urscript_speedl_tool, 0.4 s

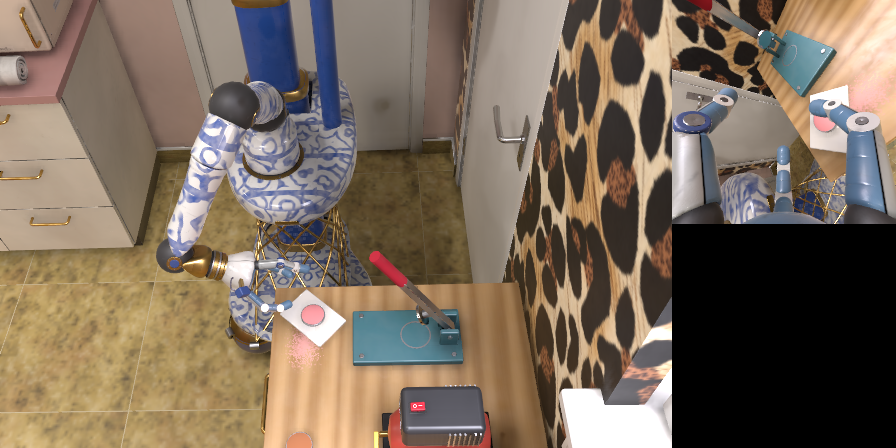R -176 1239 795, 88 48 -1, -48 88 0, 86, tips 0 -66 149, 35 20 147, -41 23 146. Camera 1388, -5 79 61, 100 6 0

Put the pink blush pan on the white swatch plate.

speedl(in_tool([0.000, 0.000, 0.000, 0.00, 0.00, 0.00]), a=5)
rq_move(89)
set_thumb([0.000, -0.020, -0.003])
set_index([0.000, 0.000, 0.000])
set_middle([0.000, 0.000, 0.000])
